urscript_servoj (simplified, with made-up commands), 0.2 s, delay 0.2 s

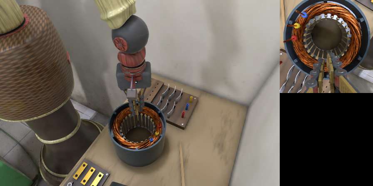R joints 43 19 49 87 4 25 -120, 416 -344 178, 1 2 -100, -96 29 0, 7. Torso joints 391. Camera 335 -710 684, 16 63 -76, 95 -29 -4
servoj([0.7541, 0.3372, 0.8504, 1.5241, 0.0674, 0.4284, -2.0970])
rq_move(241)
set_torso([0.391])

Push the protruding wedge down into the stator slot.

servoj([0.7477, 0.3504, 0.8578, 1.5195, 0.0394, 0.4027, -2.0575])
rq_move(255)
